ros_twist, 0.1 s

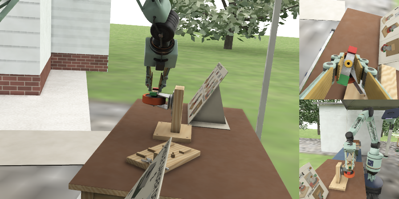R 940 265 195, 43 52 -74, 77 -63 0, 30. Base. Camera -33 -762 450, 66 72 -22, 74 -66 7

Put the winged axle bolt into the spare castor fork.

twist: {linear: {x: -0.008, y: -0.008, z: 0.045}, angular: {x: 0.00, y: 0.00, z: 0.00}}
gripper: {position: 0.036}
cmd_vel: {linear: {x: 0.000, y: 0.000}, angular: {z: 0.00}}
